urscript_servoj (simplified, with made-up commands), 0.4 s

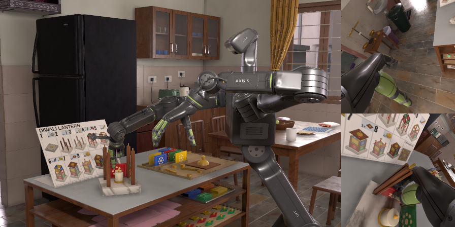R joints 81 2 -107 43 60 -95 122, 615 -158 101, 0 -11 -99, 23 -97 10, 0, tips 15 39 125, 24 53 126, 6 54 125, -10 41 60, -22 41 54. L joints 57 120 -46 135 96 -55 26, 314 400 325, 1 0 -100, -100 0 -1, 96, tips 15 12 123, 21 -106 124, 4 -106 125, -13 -107 122, -28 -104 102. Torso joints 450. Base. Camera 285 1632 574, 3 -99 -12, -100 -4 1
right: servoj([1.4176, 0.0346, -1.8645, 0.7505, 1.0525, -1.6646, 2.1301])
right: rq_move(255)
right: set_thumb([0.015, 0.039, 0.125])
right: set_index([0.024, 0.053, 0.126])
right: set_middle([0.006, 0.054, 0.125])
right: set_ring([-0.010, 0.041, 0.060])
right: set_little([-0.022, 0.041, 0.054])
left: servoj([1.0011, 2.0864, -0.8041, 2.3551, 1.6694, -0.9557, 0.4603])
left: rq_move(0)
left: set_thumb([0.015, 0.012, 0.123])
left: set_index([0.021, -0.106, 0.124])
left: set_middle([0.004, -0.106, 0.125])
left: set_ring([-0.013, -0.107, 0.122])
left: set_little([-0.028, -0.104, 0.102])
set_torso([0.450])
set_base([0.000, 0.000, 0.0000])

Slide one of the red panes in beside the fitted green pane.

right: servoj([1.4115, 0.0300, -1.8651, 0.7401, 1.0489, -1.6584, 2.1288])
right: rq_move(254)
right: set_thumb([0.015, 0.040, 0.124])
right: set_index([0.024, 0.052, 0.126])
right: set_middle([0.006, 0.053, 0.125])
right: set_little([-0.021, 0.041, 0.053])
left: servoj([1.0001, 2.0851, -0.8033, 2.3546, 1.6688, -0.9563, 0.4610])
set_base([0.000, 0.000, 0.0002])
